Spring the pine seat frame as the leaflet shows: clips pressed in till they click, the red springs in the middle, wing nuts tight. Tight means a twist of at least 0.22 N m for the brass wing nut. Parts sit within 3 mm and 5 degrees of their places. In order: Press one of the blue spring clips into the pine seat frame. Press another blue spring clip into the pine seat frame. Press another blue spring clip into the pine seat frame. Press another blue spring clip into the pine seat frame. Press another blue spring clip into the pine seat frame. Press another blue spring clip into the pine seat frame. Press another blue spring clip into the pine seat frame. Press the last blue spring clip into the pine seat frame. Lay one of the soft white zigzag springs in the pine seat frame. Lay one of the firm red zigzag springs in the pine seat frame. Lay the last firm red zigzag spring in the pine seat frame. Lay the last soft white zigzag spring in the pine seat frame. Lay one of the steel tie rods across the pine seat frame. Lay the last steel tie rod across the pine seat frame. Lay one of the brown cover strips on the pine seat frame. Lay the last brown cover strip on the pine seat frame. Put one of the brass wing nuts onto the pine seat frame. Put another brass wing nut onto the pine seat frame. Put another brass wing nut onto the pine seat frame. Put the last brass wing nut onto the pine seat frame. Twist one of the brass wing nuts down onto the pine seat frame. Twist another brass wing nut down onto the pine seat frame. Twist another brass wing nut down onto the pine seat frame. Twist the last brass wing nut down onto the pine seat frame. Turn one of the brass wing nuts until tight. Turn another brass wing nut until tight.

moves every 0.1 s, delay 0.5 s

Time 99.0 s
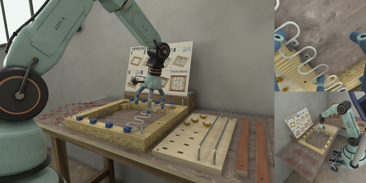C511 R510554440482598510512492599126t500429646i561535647m439536646e467442390

R498478502
R486475510
R472477518
R462485525500499500500
R457494529
R454499530501500500500
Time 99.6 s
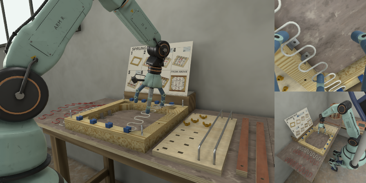C511 R510550441482598510512492599126t500429646i561535647m439536646e465441388

R454500530
R454500530
R454500531
R454500531
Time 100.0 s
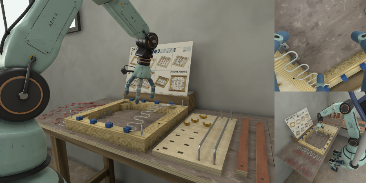C511 R494543451482598510511492599126t500429646i561535647m439536646e457437388

R454500531
R454500531501499501500
R454500531
R454500530
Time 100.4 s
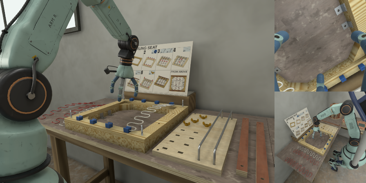C511 R474543465482598510511491599126t500429646i561535647m439536646e451437392

R454501530501500500500
R454500530
R454500530
R454500530
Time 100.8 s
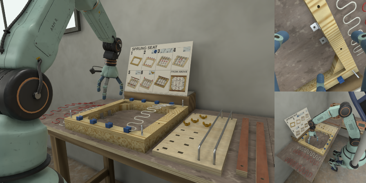C511 R454543478482598511510491599126t500429646i561535647m439536646e446439398

R455500531
R454500531
R455500530501499500500
R454500530
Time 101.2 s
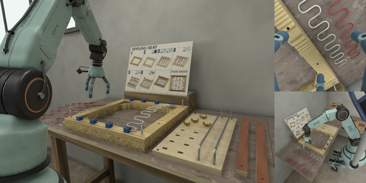C511 R433543492483598511510491599126t500429646i561535647m439536646e439444407

R454500530
R454501530
R455502530
R456509529
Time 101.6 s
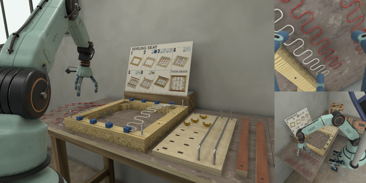C511 R413543505483598511510491599126t500429646i561535647m439536646e431453417

R461519526
R475530517
R489537508
R498531503
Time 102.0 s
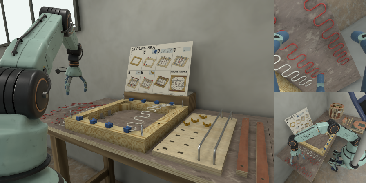C511 R393543519483598511509491599126t500429646i561535647m439536646e420467428

R500521501501500500500
R500511500
hold
hold
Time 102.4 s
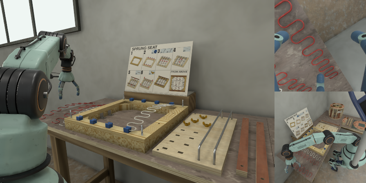C511 R381555527483598511509491599126t500429646i561535647m439536646e412484436

hold
R500508500
R500516499
R500517499500499500500
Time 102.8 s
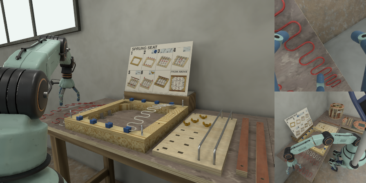C511 R381561527483598511509490599126t500429646i561535647m439536646e412485436

R500514500
R500508500
hold
hold
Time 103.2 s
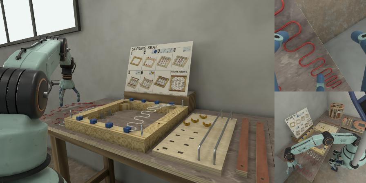C511 R381565527483598511509490599126t500429646i561535647m439536646e412486436

R500500500t500506501i496498500m505497501
Rt500510501
Rt500504500i496498500m505497500
Rt500496500i496498500m504497500
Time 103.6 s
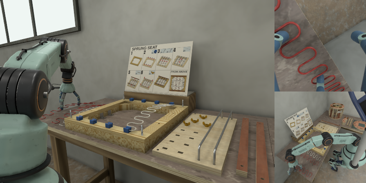C511 R381568526483598511508490599126t500429646i561535647m439536646e412488437

Ri496498500m499500500
Rt500498500i499500500m500499500
Rt500505501i496497501m506496501
Rt500508501i494496501m509494501
Ri493496501m509495501
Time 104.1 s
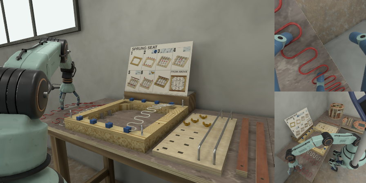C511 R381569526483598511508490599116t500435647i557533647m443534647e412488437

Rt500507500
Ri497499500m506494500
Rm505493500
Rm505492500
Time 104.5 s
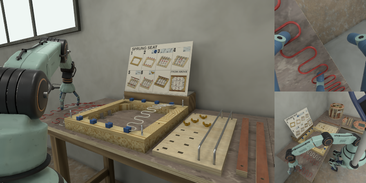C511 R381569526483598511508490599112t500433647i553530647m445532647e412487437

hold
hold
R500489500t500504501i502501500m503493501
R500476500t500503500i503501499m502494500
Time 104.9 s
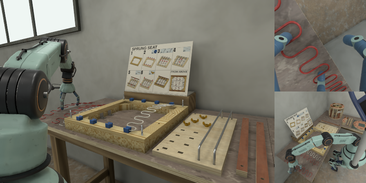C511 R381569526483598511508490599107t500434647i548528648m447533647e412488437

R501463499t500502500i504502499m501495500
R503456498t500505501i501500500m503494501
R510453493t500506501i499499500m505494501
R520458486500500500500m506494501
R532469479i498499500
R541482474i498499500
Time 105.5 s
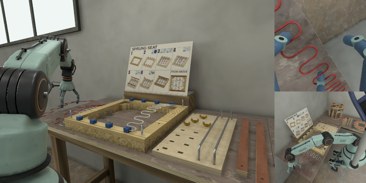C511 R381562526483598511508490599109t500433647i549528647m446532647e412484436

R544492471
R544497471m506493500
R545499470
R545500470
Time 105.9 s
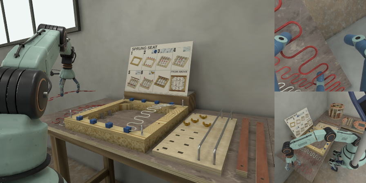C511 R387543522483598512508489599109t500434647i549528647m445532647e418468429

R546500470i501501500m504494501
R545500471t500504500i502502500m503495501
R544499471t500503500i504502500m502496501
R545499470t500502500
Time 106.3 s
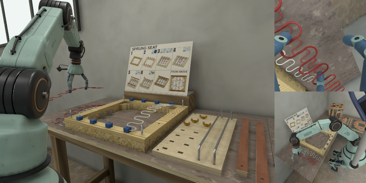C511 R407539509482598512508489599107t500434647i548527647m446532647e429453417

R546500470t500504501i499500500m506494501
R546500470t500506501i497499500m507494501
R544499471t500509501i494497500m509492500
R545500471
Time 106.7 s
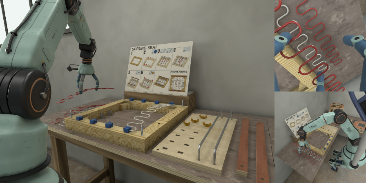C511 R427540496482598513508489599109t500434647i549528647m445532646e438444407

R545500471
R546500470i500499500m506492500
R545500470t500506500i502501500m504493500
R544500471t500505500i503502500m503494501
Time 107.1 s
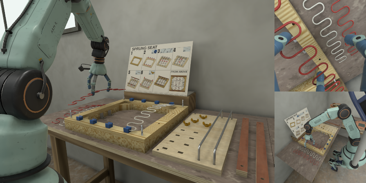C511 R447539483482598513508489599109t500434647i549529647m446532647e444439397

R545501471t500504500i504502500m503495501
R544504471i503502500m503495501
R537511476i503502500m503496501
R527517483t500503500
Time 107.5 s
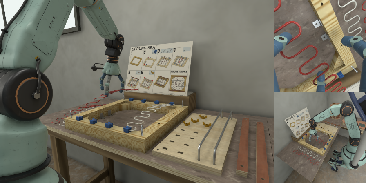C511 R467539470482598513508489599105t500434647i546526647m447532646e449436391

R515520491
R504518497t500505501i498498500m507493501
R500511500t500507501i495497500m509492501
Rm509492500
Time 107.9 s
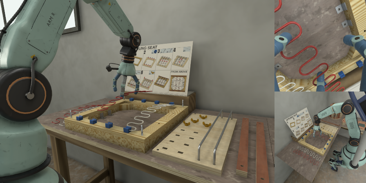C511 R486541457482598513509489599109t500434646i549528647m445533646e454436388

Rt500508501
Rt500507501i499500500m506492500
Rt500505501i502501500m503493501
R500502500499502500500i503502500m502494501
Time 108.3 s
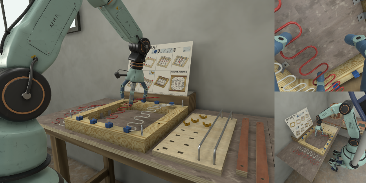C511 R491549453482598512509489599109t500434646i550529647m446533647e457438390

R500505500t500504500i504502499m502495500
R500508500499501501500
R500508500m503496500
R501507500t500503500i502501500
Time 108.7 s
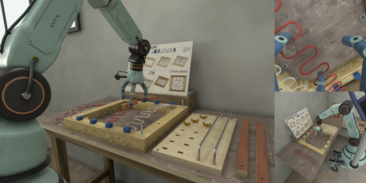C511 R491549453483598512508489599105t500434647i546527647m448533646e457438390

R501507499
R501505499
R500503500
R500501500t500504501i499499500m504495501
